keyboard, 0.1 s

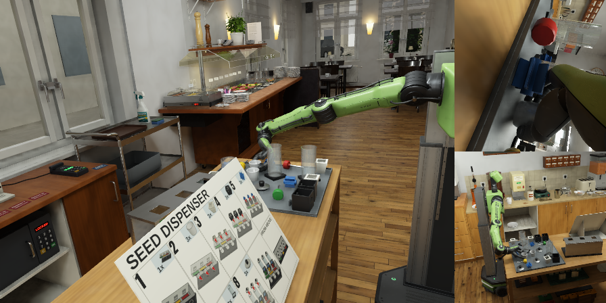R 87 488 1284, -68 47 -56, 64 0 -77, 39, tips 15 18 124, 23 72 126, 6 72 126, -10 40 62. Base. Camera 519, -2 30 95, 100 8 0

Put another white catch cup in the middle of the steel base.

> a1 r15 q1 x15 ring 0 0 -2
